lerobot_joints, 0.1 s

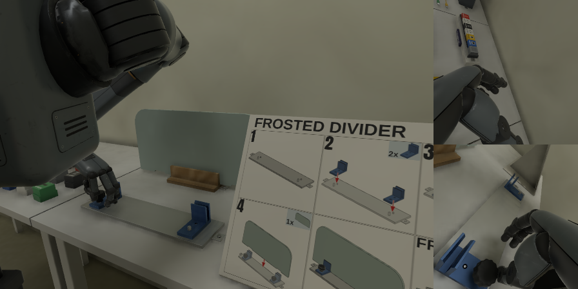R joints 92 21 -107 94 -72 90 21, 320 -14 46, -1 0 -100, -46 -89 0, 41, tips 11 25 122, 27 82 125, 6 82 124, -13 41 66. L joints 33 70 -7 129 -122 74 -45, 537 127 374, 54 -75 -38, -63 -66 40, 96, tips 17 13 122, 29 -106 123, 6 -107 125, -18 -107 121. Torso joints 674. Base. Camera -322 -357 363, 96 6 -28, 4 -100 -5
{"right_j1.pos": 92.4, "right_j2.pos": 20.8, "right_j3.pos": -107.2, "right_j4.pos": 93.6, "right_j5.pos": -72.3, "right_j6.pos": 89.7, "right_j7.pos": 21.4, "right_grip.pos": 43, "right_thumb_x.pos": 11.5, "right_thumb_y.pos": 24.5, "right_thumb_z.pos": 122.1, "right_index_x.pos": 26.8, "right_index_y.pos": 82.3, "right_index_z.pos": 124.5, "right_middle_x.pos": 5.6, "right_middle_y.pos": 82.1, "right_middle_z.pos": 124.4, "right_ring_x.pos": -13.2, "right_ring_y.pos": 40.7, "right_ring_z.pos": 66.3, "left_j1.pos": 33.3, "left_j2.pos": 69.7, "left_j3.pos": -7.1, "left_j4.pos": 129.2, "left_j5.pos": -122.1, "left_j6.pos": 74.5, "left_j7.pos": -44.9, "left_grip.pos": 100, "left_thumb_x.pos": 16.8, "left_thumb_y.pos": 12.6, "left_thumb_z.pos": 122.0, "left_index_x.pos": 29.1, "left_index_y.pos": -106.0, "left_index_z.pos": 123.5, "left_middle_x.pos": 5.6, "left_middle_y.pos": -106.9, "left_middle_z.pos": 124.6, "left_ring_x.pos": -18.0, "left_ring_y.pos": -107.0, "left_ring_z.pos": 121.0, "t1.pos": 673.8, "forward.pos": 0.0, "left.pos": 0.0, "turn_left.pos": 0.0}

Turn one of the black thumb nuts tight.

{"right_j1.pos": 92.2, "right_j2.pos": 20.1, "right_j3.pos": -107.0, "right_j4.pos": 90.1, "right_j5.pos": -72.2, "right_j6.pos": 90.6, "right_j7.pos": 18.8, "right_grip.pos": 58, "right_thumb_x.pos": 11.5, "right_thumb_y.pos": 9.2, "right_thumb_z.pos": 123.2, "right_index_x.pos": 26.6, "right_index_y.pos": 82.2, "right_index_z.pos": 124.5, "right_middle_x.pos": 5.6, "right_middle_y.pos": 82.5, "right_middle_z.pos": 124.4, "right_ring_x.pos": -13.3, "right_ring_y.pos": 40.7, "right_ring_z.pos": 66.4, "left_j1.pos": 33.8, "left_j2.pos": 69.4, "left_j3.pos": -7.6, "left_j4.pos": 129.0, "left_j5.pos": -122.4, "left_j6.pos": 74.6, "left_j7.pos": -44.9, "left_grip.pos": 100, "left_thumb_x.pos": 16.8, "left_thumb_y.pos": 12.6, "left_thumb_z.pos": 122.0, "left_index_x.pos": 29.1, "left_index_y.pos": -105.9, "left_index_z.pos": 123.5, "left_middle_x.pos": 5.6, "left_middle_y.pos": -106.9, "left_middle_z.pos": 124.6, "left_ring_x.pos": -18.0, "left_ring_y.pos": -107.0, "left_ring_z.pos": 121.0, "t1.pos": 673.7, "forward.pos": 0.0, "left.pos": 0.0, "turn_left.pos": 0.0}
